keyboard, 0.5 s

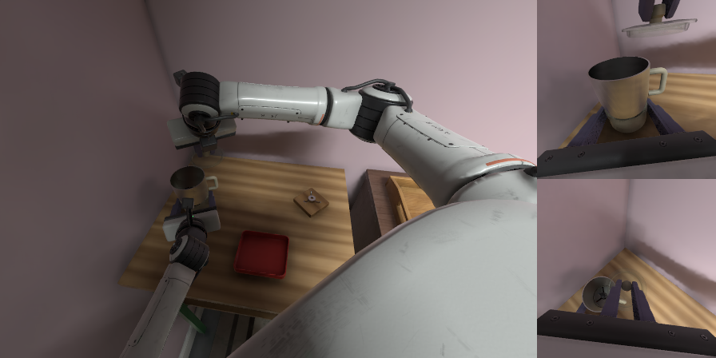R -171 376 470, -24 82 52, 91 1 42, 22. L -227 536 432, -25 40 88, 96 0 28, 85. Base. Head -35 46. Camera 561, 0 72 69, 100 0 0

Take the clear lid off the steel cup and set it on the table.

R> d51 f64 w40 x22 L> x10
